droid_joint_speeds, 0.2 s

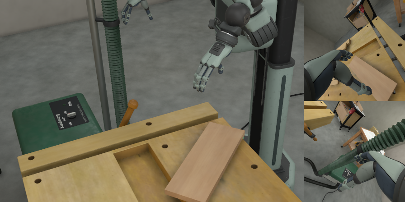R joints 149 7 70 98 70 -19 1, 469 1 223, 0 0 -100, 100 0 0, 81, tips 13 -10 103, 18 89 104, 3 90 105, -11 90 102. L joints 153 -7 -84 113 -58 -19 4, 364 491 222, 4 -3 -100, -84 -54 -2, 81, tips 12 17 99, 18 -96 100, 3 -98 100, -11 -99 97. Torso joints 659. Camera 762 1574 937, -17 -81 -56, -97 24 -6

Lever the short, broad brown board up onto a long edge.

[0.00, 0.00, 0.00, 0.00, 0.00, 0.00, 0.00, 0.00, 0.000, 0.000, 0.000, 0.000, 0.000, 0.000, 0.000, 0.000, 0.000, 0.000, 0.000, 0.000, -0.25, -0.13, 0.06, 0.13, 0.41, 0.24, 0.61, 0.00, 0.000, 0.050, -0.017, 0.000, -0.021, -0.003, 0.000, -0.014, -0.008, 0.000, 0.000, 0.000, 0.000]
